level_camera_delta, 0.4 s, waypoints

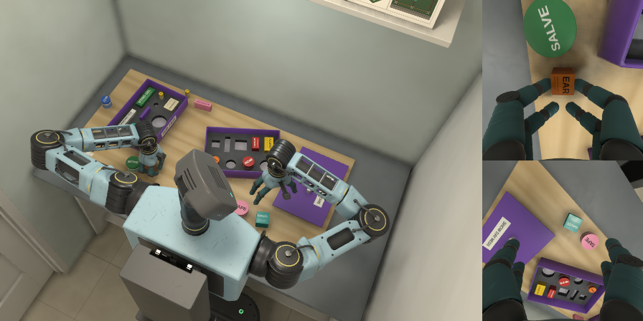R 150 1356 699, 0 100 0, -95 0 -33, 112, tips 19 -66 131, 19 66 131, -19 66 131, -19 -66 131. L -266 1515 866, 0 100 0, 42 0 91, 25, tips 18 21 130, 19 -21 131, -19 -13 128, -19 12 128. Base. Camera 1555, 3 86 51, 100 -3 0

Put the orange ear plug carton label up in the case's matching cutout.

R500500500 L521477511501496501485t500492498i500512496m500505499r500496499 B500500500
